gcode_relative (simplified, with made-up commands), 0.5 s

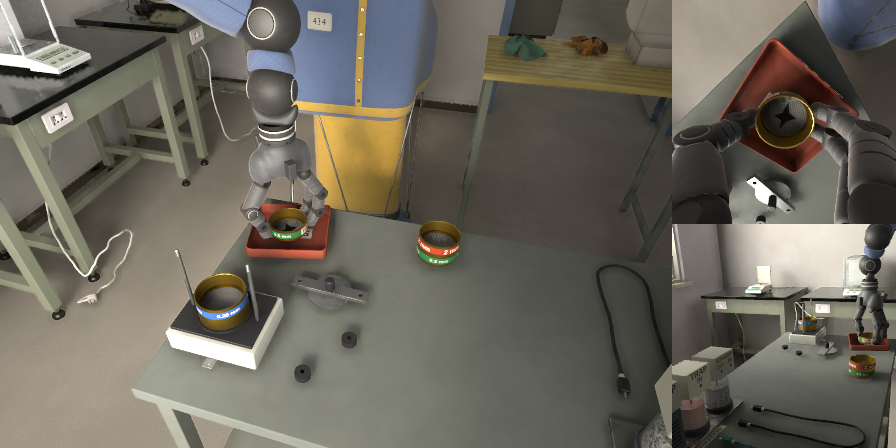R 652 9 33, -1 0 -100, -71 71 1, 66, tips 0 -45 177, 15 43 178, -15 44 178. Base. Camera 1289 267 580, -75 -19 -63, -24 97 -1

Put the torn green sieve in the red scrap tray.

G91 G1 X-0.7 Y-0.6 Z-6.5 A-0.2 B-0.1 C0.0 S51.7
M100 (thumb) 0.0 -3.5 0.6
M100 (index) 0.0 3.3 -0.4
M100 (middle) 0.0 3.1 -0.1
